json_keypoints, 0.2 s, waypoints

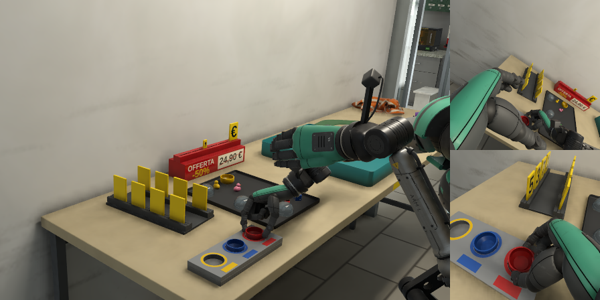R 568 -117 890, 29 45 -84, 84 -55 0, 27, tips 15 16 124, 14 73 125, 6 44 66, -10 41 60, -21 41 54. L 512 88 1190, -13 -89 -43, -99 11 5, 96, tips 15 12 123, 21 -106 124, 4 -106 125, -13 -107 122, -28 -104 102. Base. Camera 748 994 1480, -8 -94 -32, -100 7 5
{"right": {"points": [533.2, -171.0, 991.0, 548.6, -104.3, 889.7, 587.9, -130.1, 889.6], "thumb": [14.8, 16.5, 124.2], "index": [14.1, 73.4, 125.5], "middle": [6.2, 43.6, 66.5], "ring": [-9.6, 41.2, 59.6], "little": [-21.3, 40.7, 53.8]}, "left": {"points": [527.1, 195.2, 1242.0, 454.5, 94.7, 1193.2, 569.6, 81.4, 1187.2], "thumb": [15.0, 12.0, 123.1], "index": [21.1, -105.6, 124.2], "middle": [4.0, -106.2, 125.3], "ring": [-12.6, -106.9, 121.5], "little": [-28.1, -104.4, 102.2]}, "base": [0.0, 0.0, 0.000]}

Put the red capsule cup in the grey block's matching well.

{"right": {"points": [533.3, -171.1, 991.2, 554.9, -108.5, 889.8, 581.8, -126.1, 889.8], "thumb": [14.8, 18.5, 124.2], "index": [14.6, 70.9, 125.5], "middle": [6.2, 43.6, 66.4], "ring": [-9.7, 41.3, 59.5], "little": [-20.9, 40.8, 53.6]}, "left": {"points": [527.1, 195.1, 1242.0, 454.5, 94.5, 1193.2, 569.6, 81.3, 1187.2]}, "base": [-0.1, 0.0, 0.000]}
